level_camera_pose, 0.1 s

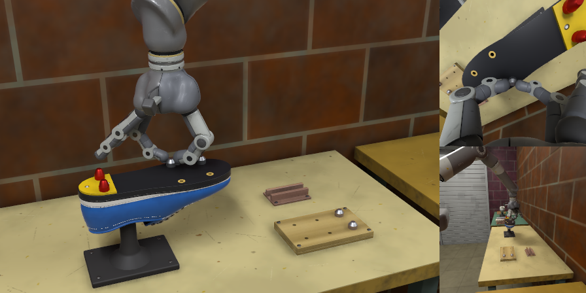R -93 449 946, 0 100 0, -96 0 29, 10, tips 0 -18 158, 30 125 157, 0 15 160, -30 125 157. Base. Camera 626, 0 41 91, 100 1 0
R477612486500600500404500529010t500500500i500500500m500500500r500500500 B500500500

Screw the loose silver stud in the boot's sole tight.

R477612486500600501424500565000t500501499m500497500
